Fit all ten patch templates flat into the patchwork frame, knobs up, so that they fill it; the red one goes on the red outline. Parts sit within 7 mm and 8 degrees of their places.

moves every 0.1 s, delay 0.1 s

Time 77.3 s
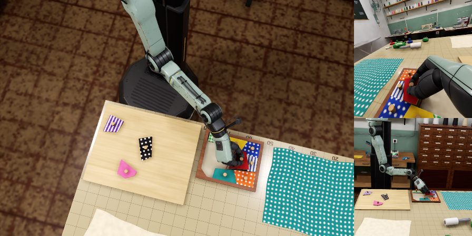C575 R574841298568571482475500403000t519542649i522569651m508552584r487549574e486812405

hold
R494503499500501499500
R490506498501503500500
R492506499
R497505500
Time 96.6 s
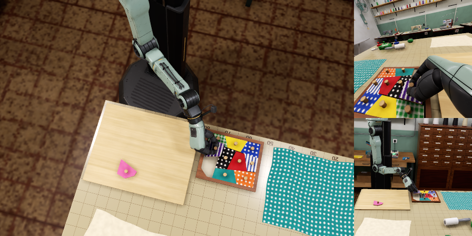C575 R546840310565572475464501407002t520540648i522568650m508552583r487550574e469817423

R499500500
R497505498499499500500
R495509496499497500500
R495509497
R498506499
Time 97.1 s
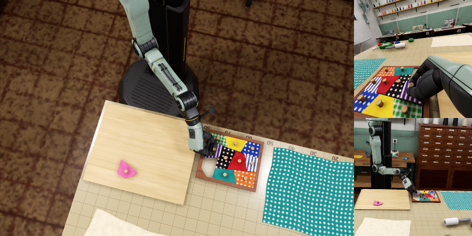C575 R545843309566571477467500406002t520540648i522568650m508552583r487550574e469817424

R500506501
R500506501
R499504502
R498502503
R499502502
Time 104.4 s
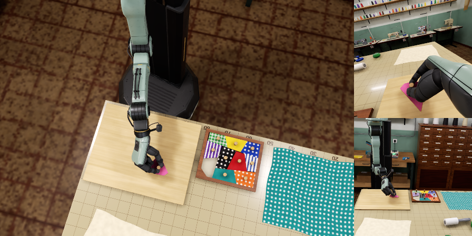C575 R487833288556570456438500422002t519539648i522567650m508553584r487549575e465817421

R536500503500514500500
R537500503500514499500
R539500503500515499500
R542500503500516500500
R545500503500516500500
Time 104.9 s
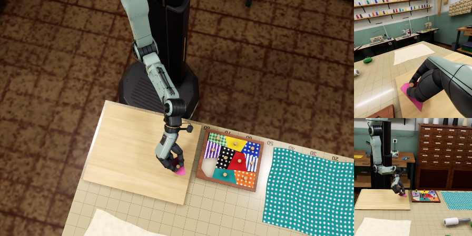C575 R507833289541570442418500442002t519539648i522567650m508553584r487549575e470817419

R548500503501517500500
R549500503501518500500
R546502503501518500500
R541507503501515500500
R533512502501512500500
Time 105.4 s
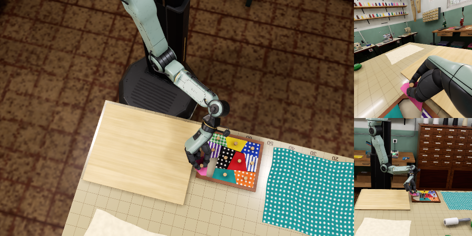C575 R533834290519570431404500473002t519539648i522567650m508553584r487549575e489811404

R522514501501508499500t501502500i500499500r500500499
R513513501501505499500
R506511501
R502507500t501503499i500497499
hold
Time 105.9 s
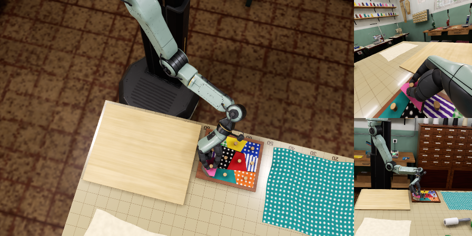C575 R541840291511570429401500484002t520539649i522568650m508553584r487549574e501805397

R499501500
hold
hold
R496504501500501500500
R494508501500502500500
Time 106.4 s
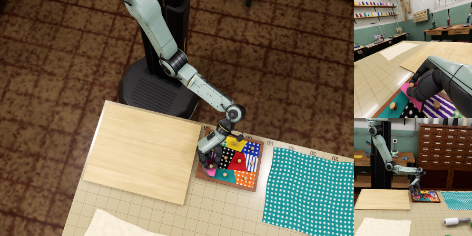C575 R541841291511570430401500484002t520539648i522567650m508553584r487549574e501805397

R496508501
R499506500
R500506500
R500506500
R500505501
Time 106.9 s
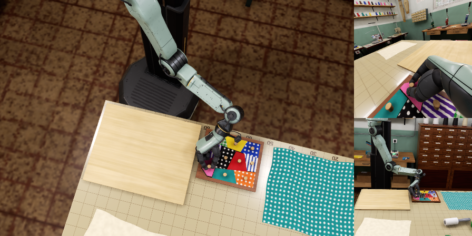C575 R540845291510570429401500486002t520539648i522567650m508553584r487549574e501805397

R500503500
R500502500
hold
hold
R500499500t500501500i500498500
Rt499500500i500499500
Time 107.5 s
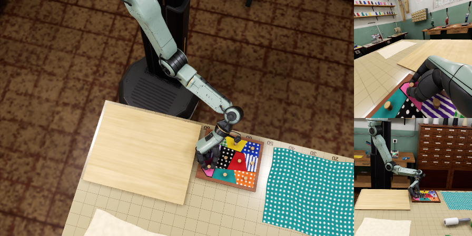C575 R540847291510570429401500486002t520539648i522567650m508553584r487549574e501805397

Rt500499500i500501500
R499499500
Rt501499500i500502500
R500499500t501498500
R500497500t500495500i499505500
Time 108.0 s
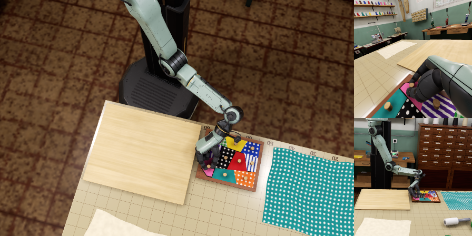C575 R539846291510570429401500486004t520538648i522569650m508553584r487549574e501805397

R500494500t499492500i498511499m500500503r500499503
R500488500t499489500i498514499m500499504r500499504
R500482500t500488500i499514500r500499504
R498479501500499501500t500488500i499512500m499500503r500500503
R496480502500497501500t500488500i500511500
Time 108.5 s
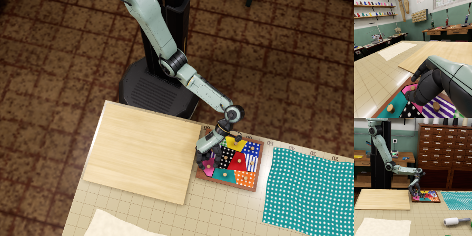C575 R540841291510570429401500486022t520526648i520583650m508552587r487548578e501805397

R492488503500494500500i500509500
R488495504500491500500t500496500
R485492505499488500500t500500501
R483484506499487499500t500502500
R482477507500486500500
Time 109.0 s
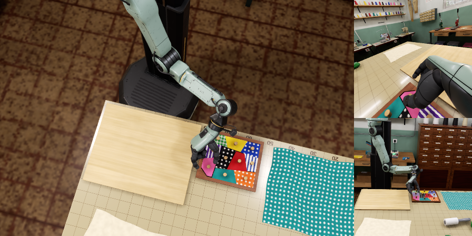C575 R535834293520570432404500472040t519515649i520596650m508552589r487549579e492810403

R483472507500486500500
R486473506499488500500
R488478504499490500500
R491484503499493500500
R494490502500496500500
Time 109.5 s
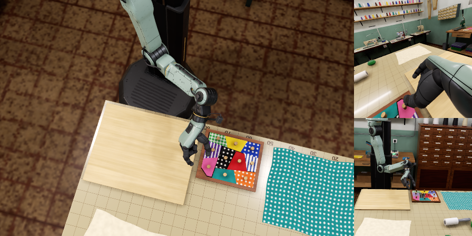C575 R527820297536570439414500449038t519517648i520596650m507552589r487549579e480815412

R497495501500498500500
hold
hold
hold
hold
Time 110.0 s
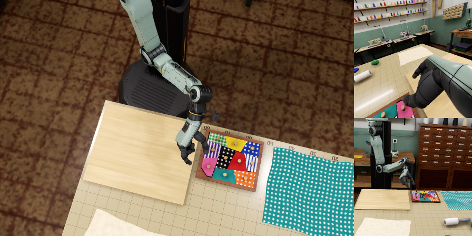C575 R526817298539570440416500445038t519517648i520596650m507552589r487549579e478815413

hold
hold
hold
hold
hold
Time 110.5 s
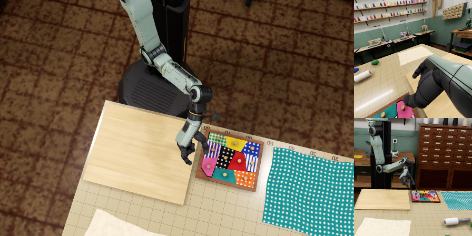C575 R526818298539570440416500446038t519517648i520596650m508552589r487549579e479815413

done
